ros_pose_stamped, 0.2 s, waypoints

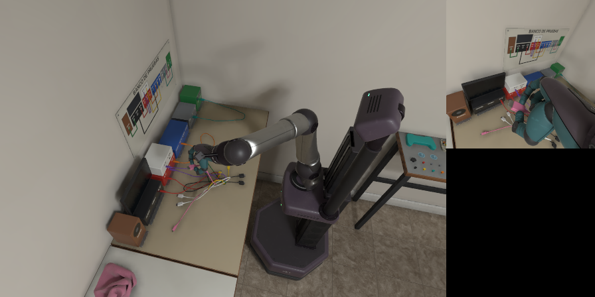R 514 294 437, 36 23 -90, 63 -77 5, 5, tips 17 33 106, 19 60 108, 7 45 63, -10 43 56, -22 42 51. Base. Camera 285 800 1220, 15 -61 -78, -97 -23 0
pose: {position: {x: 0.5138, y: 0.2935, z: 0.4366}, orientation: {x: -0.917, y: -0.334, z: -0.214, w: 0.048}}
gripper: {position: 0.0050}
thumb: {thumb_x: 0.0171, thumb_y: 0.0325, thumb_z: 0.1065}
index: {index_x: 0.0192, index_y: 0.0601, index_z: 0.1082}
middle: {middle_x: 0.0067, middle_y: 0.0451, middle_z: 0.0627}
ring: {ring_x: -0.0100, ring_y: 0.0434, ring_z: 0.0557}
little: {little_x: -0.0219, little_y: 0.0417, little_z: 0.0510}
base: {forward: 0.0000, left: 0.0000, turn_left: 0.000}

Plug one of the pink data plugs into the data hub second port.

pose: {position: {x: 0.5119, y: 0.2900, z: 0.4917}, orientation: {x: -0.899, y: -0.327, z: -0.290, w: 0.005}}
gripper: {position: 0.0000}
thumb: {thumb_x: 0.0185, thumb_y: 0.0395, thumb_z: 0.1028}
index: {index_x: 0.0202, index_y: 0.0515, index_z: 0.1038}
middle: {middle_x: 0.0067, middle_y: 0.0451, middle_z: 0.0626}
ring: {ring_x: -0.0101, ring_y: 0.0428, ring_z: 0.0558}
little: {little_x: -0.0215, little_y: 0.0417, little_z: 0.0510}
base: {forward: 0.0001, left: 0.0001, turn_left: 0.000}
